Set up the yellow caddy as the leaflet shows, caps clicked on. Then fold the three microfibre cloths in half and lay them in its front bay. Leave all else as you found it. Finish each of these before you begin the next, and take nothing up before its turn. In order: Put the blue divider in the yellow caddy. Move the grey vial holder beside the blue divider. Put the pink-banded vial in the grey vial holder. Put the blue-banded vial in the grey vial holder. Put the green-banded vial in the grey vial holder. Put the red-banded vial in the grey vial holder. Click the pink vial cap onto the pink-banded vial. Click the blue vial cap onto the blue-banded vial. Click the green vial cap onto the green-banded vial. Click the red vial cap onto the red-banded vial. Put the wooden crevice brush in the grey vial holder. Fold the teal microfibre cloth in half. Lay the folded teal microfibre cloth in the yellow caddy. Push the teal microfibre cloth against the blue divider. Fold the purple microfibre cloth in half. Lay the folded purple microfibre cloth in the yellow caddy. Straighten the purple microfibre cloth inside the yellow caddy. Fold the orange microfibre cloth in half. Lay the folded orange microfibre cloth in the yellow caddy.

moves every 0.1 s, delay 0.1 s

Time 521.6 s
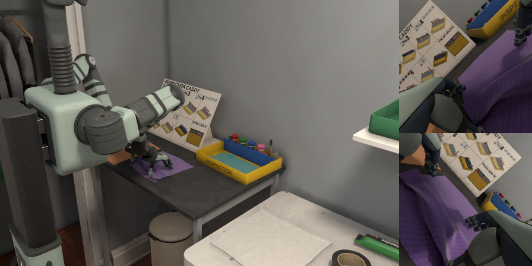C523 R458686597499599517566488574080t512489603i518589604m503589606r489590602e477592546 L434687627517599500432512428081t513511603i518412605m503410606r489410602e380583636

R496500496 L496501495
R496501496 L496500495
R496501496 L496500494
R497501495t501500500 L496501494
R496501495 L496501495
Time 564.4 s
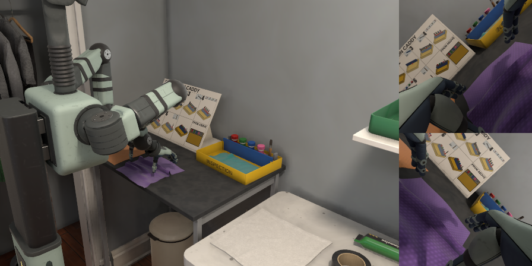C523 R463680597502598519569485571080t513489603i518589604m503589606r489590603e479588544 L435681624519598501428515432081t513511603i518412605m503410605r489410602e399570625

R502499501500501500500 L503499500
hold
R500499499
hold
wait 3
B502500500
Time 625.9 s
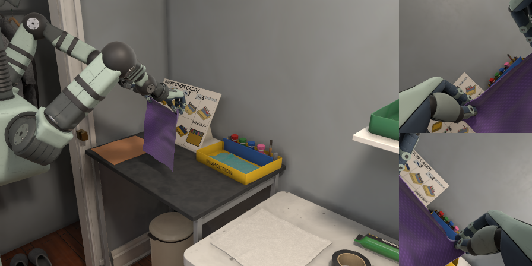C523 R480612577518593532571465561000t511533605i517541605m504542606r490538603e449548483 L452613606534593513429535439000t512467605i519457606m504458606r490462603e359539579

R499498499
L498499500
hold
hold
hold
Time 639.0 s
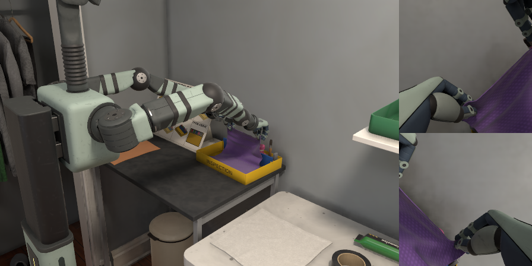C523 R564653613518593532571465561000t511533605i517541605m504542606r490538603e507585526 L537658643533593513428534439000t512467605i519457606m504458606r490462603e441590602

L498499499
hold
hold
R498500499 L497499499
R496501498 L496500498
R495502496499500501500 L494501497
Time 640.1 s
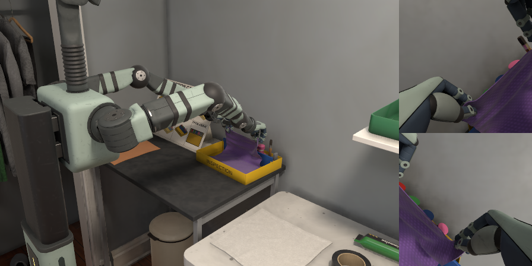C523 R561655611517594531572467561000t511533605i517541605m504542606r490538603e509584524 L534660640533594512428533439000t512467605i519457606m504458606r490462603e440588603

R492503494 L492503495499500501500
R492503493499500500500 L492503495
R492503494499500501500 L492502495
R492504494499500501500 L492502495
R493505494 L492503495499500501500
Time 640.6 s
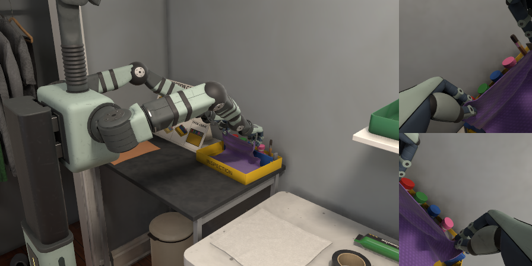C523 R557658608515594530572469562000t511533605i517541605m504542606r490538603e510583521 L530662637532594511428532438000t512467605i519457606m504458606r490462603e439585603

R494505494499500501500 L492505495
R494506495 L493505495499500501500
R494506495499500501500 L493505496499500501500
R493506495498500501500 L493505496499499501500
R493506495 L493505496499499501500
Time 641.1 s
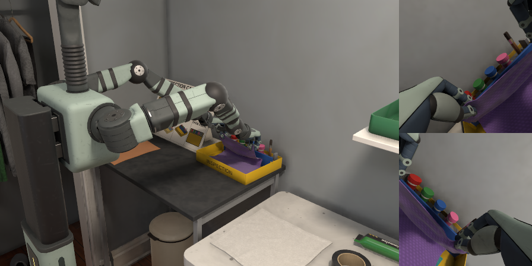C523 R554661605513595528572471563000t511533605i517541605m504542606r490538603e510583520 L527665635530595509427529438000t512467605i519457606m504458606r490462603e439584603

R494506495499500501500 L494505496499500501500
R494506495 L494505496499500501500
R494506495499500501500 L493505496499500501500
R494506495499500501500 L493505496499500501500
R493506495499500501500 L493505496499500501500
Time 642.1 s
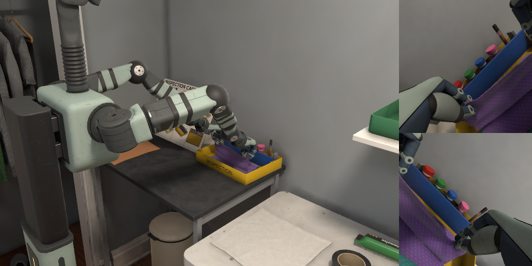C523 R549669600509597524573477564000t511533605i517541605m504542606r490538603e511584519 L522672630525597506427523436000t512467605i519457606m504458606r490462603e439584604

R495507497498500501500 L494506497499500502500
R495507496498500501500 L495507497499500502500
R495508496499500502500 L495507497
R496508497499500502500 L495507497499500501500
R496508497 L495506497498500502500
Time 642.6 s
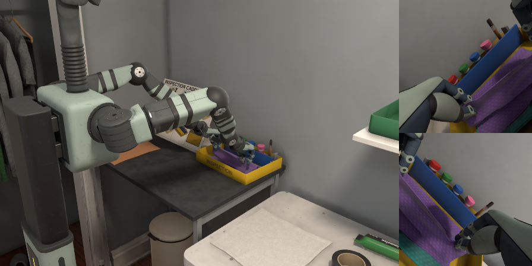C523 R547674599506597522574481564000t511533605i517541605m504542606r490538603e511586519 L520676628523597504426520436000t512467605i519457606m504458606r490462603e439585604

R496508497498500501500 L495506497
R496508497 L495507498499500501500
R496507497499500501500 L495508498499500502500
R497507498499500501500 L496506498498501502500
R498506498499500501500 L497505498
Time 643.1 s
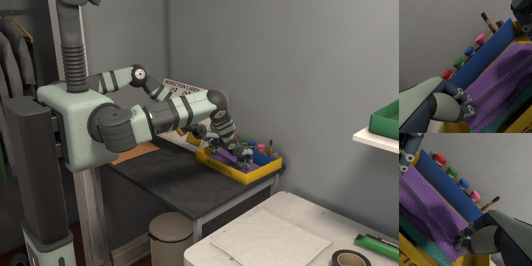C523 R546679597504598519575484565000t511533605i517541605m504542606r490538603e511588520 L518680627519598501425515435000t512467605i519457606m504458606r490462603e439587604

R497505498499500501500 L497503499
L497502499
R498500499
L498500500500500501500
hold
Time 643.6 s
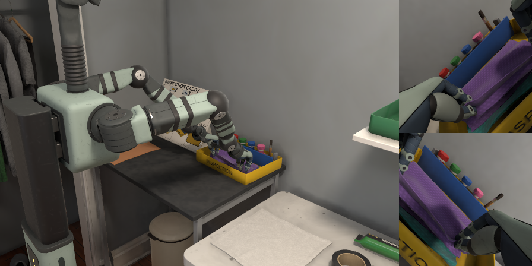C523 R545681597503598518575486565000t511533605i517541605m504542606r490538603e511590521 L518682626519598500425514436000t512467605i519457606m504458606r490462603e439588604

hold
R500498500 L499497500
R500496500 L499495501500500499500
R500492501501500499500 L499493501
R500490501 L500491502501499498500
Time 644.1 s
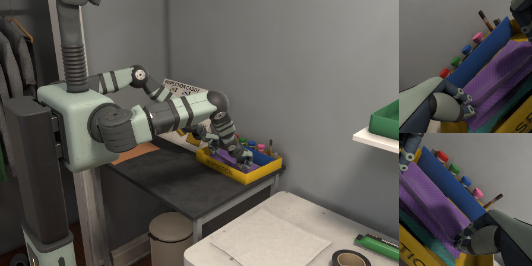C523 R545680597503598519575486565000t511533605i517541605m504542606r490538603e511590521 L518681627519598500425514436000t512467605i519457606m504458606r490462603e439588604

R501489501501501498500 L500490502
R501488501501501498500 L501489501501500498500
R501487501501500498500e501497496 L501488502502500498500
R501487501501500498500 L500488502502500498500
R501488501501500498500 L501488501501500498500
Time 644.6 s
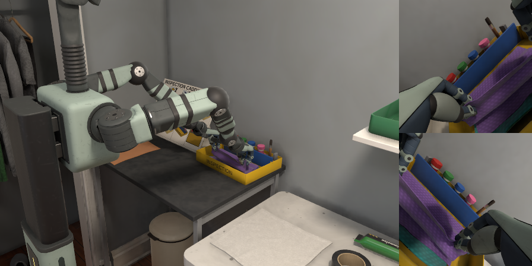C523 R546674598506598521575482564000t511533605i517541605m504542606r490538603e511586519 L519676628522598503426518435000t512467605i519457606m504458606r490462603e439585604

R501487502502500498500 L501489502501500498500
R502487503 L501489503502500498500
R502488503501500499500 L502489503502500498500
R502489503501500498500 L502489503
R503488503502500498500 L502489503501500498500
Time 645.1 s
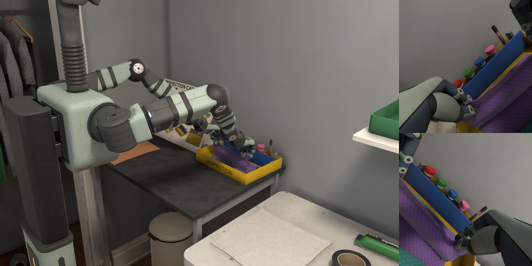C523 R548668599508597523574478563000t511533605i517541605m504542606r490538603e511583518 L521670629525597505427523436000t512467605i519457606m504458606r490462603e438582604

R503488503502500498500 L502489504
R503488503501500498500 L502489503502500498500
R503488503501500498500 L502489503
R503488503501500498500 L502490503501500498500
R503488503501500498500 L502489504501500498500
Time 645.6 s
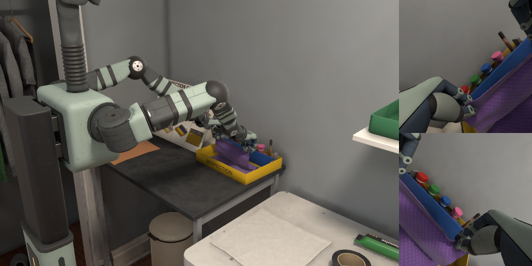C523 R550662601512596526573474563000t511533605i517541605m504542606r490538603e511581518 L523665631528596508427526437000t512467605i519457606m504458606r490462603e438579603

R502488503502500498500 L502489503502500498500
R502488503502500498500 L502489503
R503489502501500498500 L502489503501500498500
R504489503501500498500 L503490504501500498500
R504490504501500498500 L504492505502500498500
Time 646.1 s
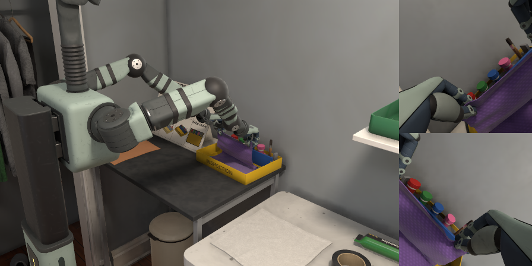C523 R553656603515595529572470562000t511533605i517541605m504542606r490538603e510578517 L525659633531594510428531437000t512467605i519457606m504458606r490462603e437577603

R505490505502500498500 L505492506
R506491506 L505493505501500498500
R506491506501500498500 L505492505502500498500
R505492505501500498500 L504493506502500498500
R505491505502500498500 L504492506501500498500
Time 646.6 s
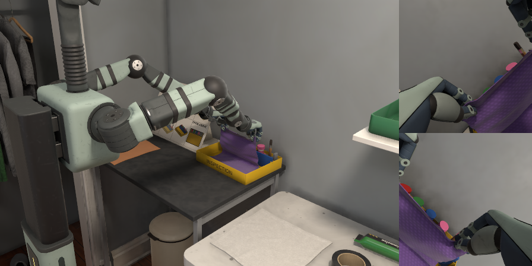C523 R556651607518593531571466561000t511533605i517541605m504542606r490538603e510578518 L529655636534593513429535438000t512467605i519457606m504458606r490462603e438578603

R505492505502500498500 L505493505501500498500
R506495505501500498500 L505496505502500498500
R506500505501500498500 L504501505
R505504506 L504504505501501499500
R505507506501500499500 L504506505501501498500
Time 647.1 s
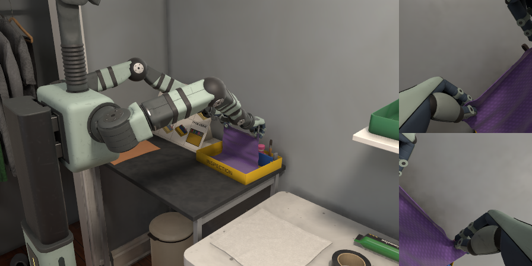C523 R560649610521592534570462560000t511533605i517541605m504542606r490538603e509579520 L533654639536592515430538439000t512467605i519457606m504458606r490462603e439581602

R505507505502500498500 L504507505501500498500
R505507505 L504507504501500498500
R505507505501500498500 L504507504501500498500
R505508505501500498500 L504507505
R504508504 L503507504501500499500
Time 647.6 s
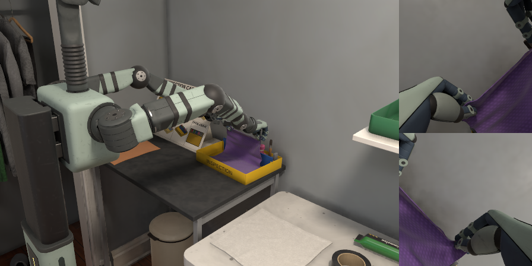C523 R564654613523591536569459559000t511533605i517541605m504542606r490538603e509586524 L536659642539590517431541440000t512467605i519457606m504458606r490462603e440588603

R503509503501500499500 L502508503502500499500
R502508502 L501508502
R502507501501500499500 L501507502501500499500
R501506501 L500504501
R500503501 L499503500500500499500
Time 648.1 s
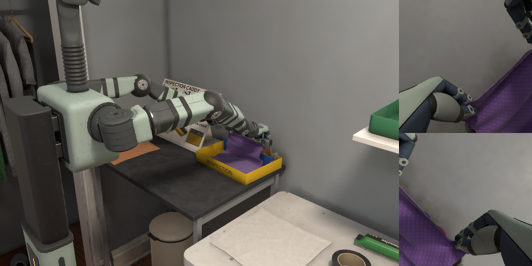C523 R566659615524590537569457559000t511533605i517541605m504542606r490538603e508592527 L538663644540590519432543441000t512467605i519457606m504458606r490462603e441596602

R498501500500500499500
L497500500
hold
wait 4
L497498500
hold
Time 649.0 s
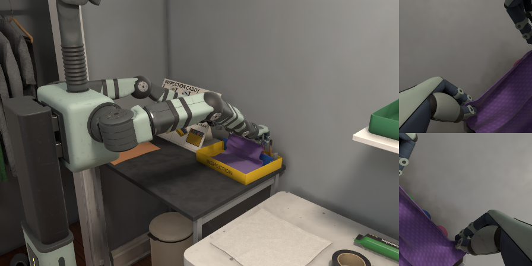C523 R566660615525589537568457559000t511533605i517541605m504542606r490538603e508593528 L539664644541589519432544441000t512467605i519457606m504458606r490462603e442598601

L497498499
R499499499
hold
hold
R497499498 L496499499
R496499497 L495499498
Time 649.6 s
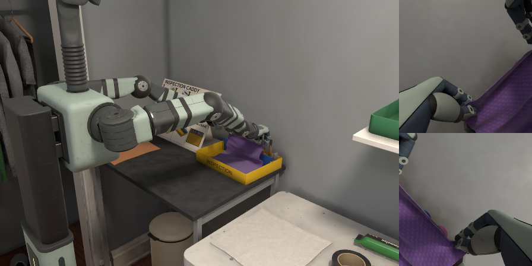C523 R567660615525589537568457559000t511533605i517541605m504542606r490538603e508593528 L538664644541589519432544441000t512467605i519457606m504458606r490462603e441598602

R495499496 L494499497
R493499494500500501500 L493499495500500501500
R492499493499500501500 L492499494
R492499493499500501500 L492500494499500501500
R491500493499500501500 L491500495
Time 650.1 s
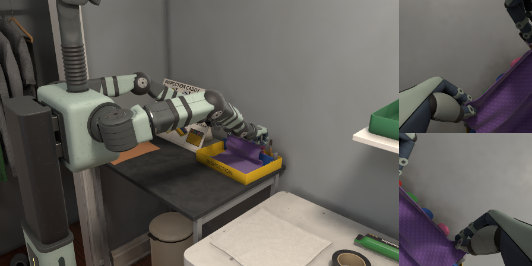C523 R564660613524590537569458559000t511533605i517541605m504542606r490538603e509590525 L536664642540590518431543441000t512467605i519457606m504458606r490462603e441594602

R490500493499500501500 L491501494499500501500
R491499493499500501500 L492500494499500501500
R491499493499500501500 L492500494499500501500
R491500493499500501500e502499495 L492500494499500501500
R492501493499500501500e502500495 L492500494499500501500
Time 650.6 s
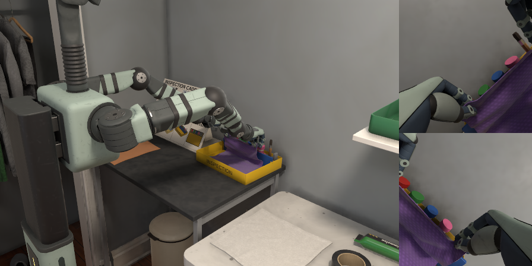C523 R560660610522591535570460560000t511533605i517541605m504542606r490538603e510587523 L533665639538591517431540440000t512467605i519457606m504458606r490462603e440589603

R492503494499500501500e502502496 L492502494499500502500
R492504495499500501500e501502498 L492503495
R492505494499500502500 L492504495499500501500
R493504494499500502500 L492504496499500501500
R492505494498500501500 L492503495499500502500
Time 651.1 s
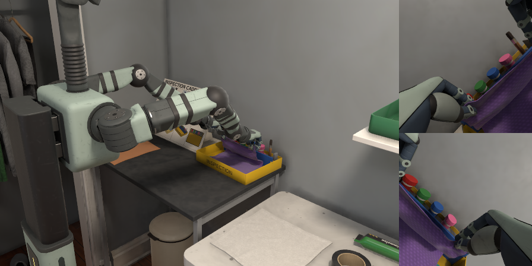C523 R556662606520592534570463560000t511533605i517541605m504542606r490538603e511586520 L529666636536592515430538439000t512467605i519457606m504458606r490462603e440587603

R492505494498500501500 L493503495
R492504495 L493504495499500501500
R493504495499500501500 L493504495498500501500
R493505495499500502500 L493503495498500501500
R494506495 L493503495499500501500
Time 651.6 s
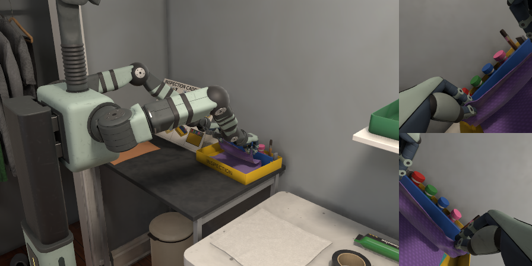C523 R553665603518593531571466561000t511533605i517541605m504542606r490538603e511585519 L526669633534593513429534439000t512467605i519457606m504458606r490462603e440585603

R494507495499500501500 L493505495499500502500
R494508496498500501500 L494506496
R495508496 L495507497499500501500
R495508496499500501500 L495507497499500501500
R495507496499500501500 L494507497499500501500
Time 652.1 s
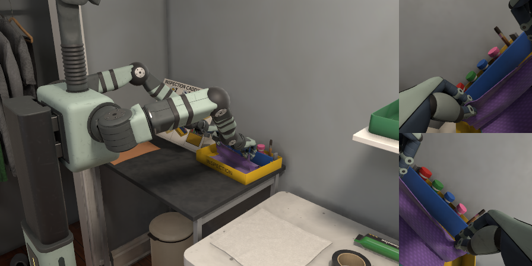C523 R550670601515594529572469562000t511533605i517541605m504542606r490538603e512587518 L523672631531594511428531438000t512467605i519457606m504458606r490462603e439585603

R495507496499500501500 L494507497499500501500
R495507496499500501500 L494506497499500501500
R495507497499500501500 L495506497499500501500
R495508497499500501500 L496507498499500501500
R496509497499500501500 L496507498499500501500
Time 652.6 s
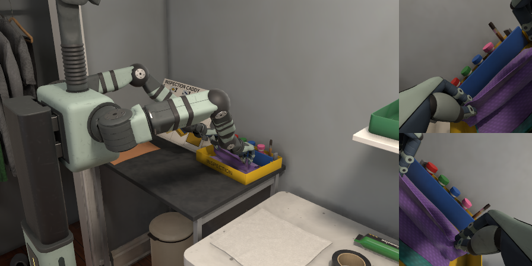C523 R548674599513595528573472563000t511533605i517541605m504542606r490538603e512588518 L521676629529595509428529437000t512467605i519457606m504458606r490462603e440587603

R497509498499500501500 L496507498499500501500
R497508499499500501500 L497507498499500501500
R497507499499500501500 L497507499499500501500
R497506498499500501500 L497506499499500501500
R497505498 L497504499499500501500
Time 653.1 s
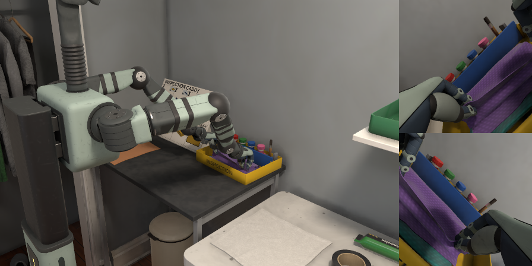C523 R547680598511596526573475563000t511533605i517541605m504542606r490538603e512591519 L520681628527596508427526437000t512467605i519457606m504458606r490462603e440590603

R498503499 L498502499
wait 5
L499499500
hold
hold
R498499499499500501500 L498500500499500501500
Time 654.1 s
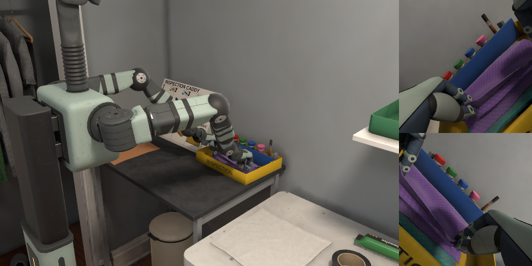C523 R546681598510596525574475563000t511533605i517541605m504542606r490538603e512592520 L520682628526596507427525437000t512467605i519457606m504458606r490462603e440591603

R498499499498500502500 L497499499
R498498499498500502500 L496499498498500502500
R497498498497500503500 L495499497497500504500
R496499498496500504500 L495498497496500505500
R496498498496500505500 L494498497496500505500
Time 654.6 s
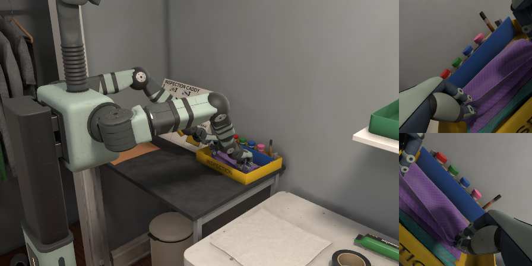C523 R546681597506598521574482564000t511533605i517541605m504542606r490538603e512591520 L519683627522598503426518436000t512467605i519457606m504458606r490462603e440590603

R496498497495500505500 L494498497496500505500
R496499497495500505500 L494499497496500505500
R497499498496500504500 L495499497496500504500
R497499498497500504500 L495499497496500503500
R497499499497500503500 L496498498497500503500
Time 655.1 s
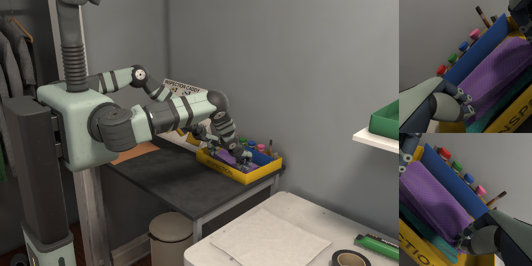C523 R544681596497599514576493565000t511533605i517541605m504542606r490538603e511589521 L516682625513599496425507435000t512467605i519457606m504458606r490462603e439588604

R498499499 L497499499
R499499499499500501500 L498499499499500501500
R499499499
hold
hold
hold
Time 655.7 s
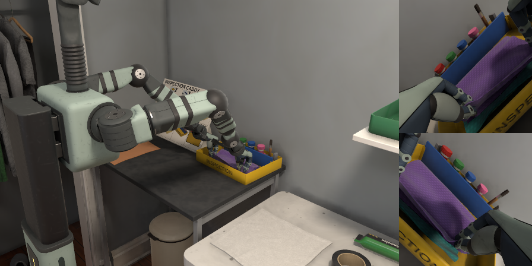C523 R544681596494599511576497565000t511533605i517541605m504542606r490538603e511589522 L516682624510599493424503435000t512467605i519457606m504458607r490462603e439587604

Rt502514495i499493497m500495497r500501500 Lt502487495i498508497m500504497r500499500
Rt502509497i500496498m500497498r500502500 Lt501491497i499505498m500502498r500498500
R499498500t501501499i500503500m500503499r500507500 L499498501t501499499i499498500m500497499r500493500
R499498500499500500500t501503499i500502500m500501499r500504500 L499498501499500501500t501498499i500500499m500499499r500495500
R500498500499500501500t501500499i500506500m500504499r500506500 L499498500t501502499i499496499m500496499r500493500
R500497501499500501500t502503499m500501499r500501500 L499498500499500501500t501500499i499498499m500498499r500497500
R499497500499500501500t503499499i500510500m500504500r500504500 L499497500t501504500i499495499m500495500r500495500
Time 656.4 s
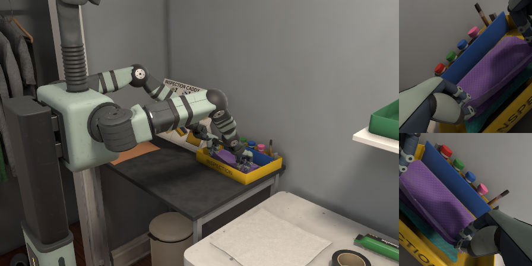C523 R544681596493599510576499565000t511533605i517543606m503545605r490545602e510589522 L516682625509599492424502435000t512467604i518454605m503454605r490455602e439587604

Rt502499499i500506498m500501500r500502500 L499497500499500501500t500503500i500497500m500498500r500497500
R499498500t501495500i500505499m500504500r500505500 Lt500506500i500495500m500495500r500495500
Rt499492500i500504500m500506500r500507500 Lt500507500i500494501m500494500r500493500
Rt499492500i500504501m500507500r500508500
Rt499495500i500503501
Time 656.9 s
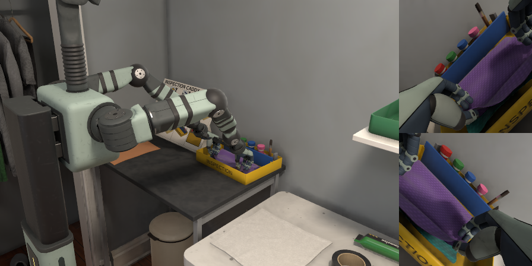C523 R544680596492599509576500565011t513528604i518552604m503551605r490551602e510589522 L516681625508599491424500435014t513474604i517447605m503447605r490447602e439587604

Rm500503500
hold
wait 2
R498497499t500499500 L498497500
R498495499i500501500m500501500r500501500 L498495499t500501500i500499500m500499500r500499500
R498493499 L497493499
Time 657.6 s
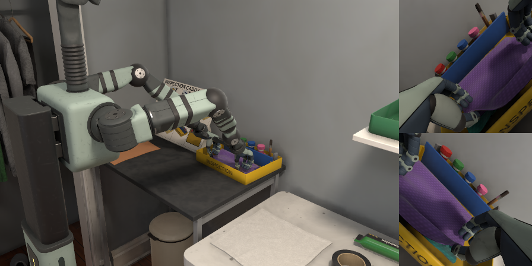C523 R544680596492599509576500565018t512524604i518554605m503555605r490555602e510588522 L516681625508599491424500435018t513476604i517446605m503445605r490445602e439587604

R497491498t500498500i500502500m500502500r500502500 L496491499t500502500i500498500m500498500r500498500
R497488497 L496489499
R496487497 L496487498
R495488496 L495487497
R495487496 L494488496501500499500
